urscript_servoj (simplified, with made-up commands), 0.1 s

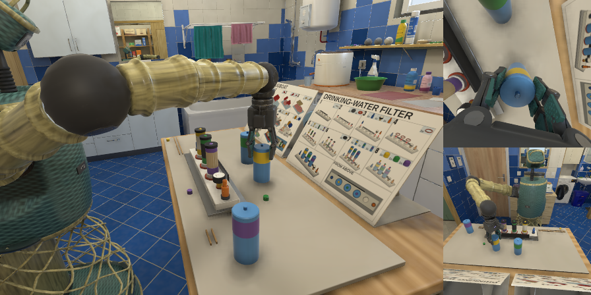R joints 117 29 69 85 -66 -85 -16, 832 -101 121, 0 0 -100, 91 -41 0, 53. Torso joints 473. Base. Camera 671 -818 431, 4 93 -37, 100 -6 -5
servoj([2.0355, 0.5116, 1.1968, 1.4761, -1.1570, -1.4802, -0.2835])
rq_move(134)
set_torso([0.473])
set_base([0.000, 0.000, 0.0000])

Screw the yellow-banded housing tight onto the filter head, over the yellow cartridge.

servoj([2.0561, 0.5056, 1.2289, 1.4462, -1.1408, -1.5333, -0.3864])
rq_move(152)
set_torso([0.474])
set_base([0.000, 0.000, -0.0001])
